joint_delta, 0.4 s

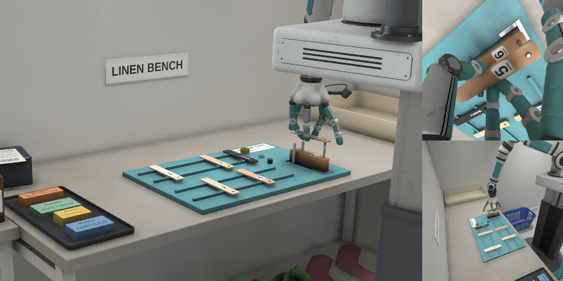R joints 47 58 101 -1 21 -122, 404 -364 106, 0 0 -100, 23 97 0, 16, tips 0 -26 147, 89 -29 146, 8 9 147, -6 9 146, -89 -29 145. Torso joints 860. Camera -512 1264 596, 59 -77 -27, -79 -61 3

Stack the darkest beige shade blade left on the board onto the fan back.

R501553467510478494485t500512494i500500500m497491495r504490494l500500500
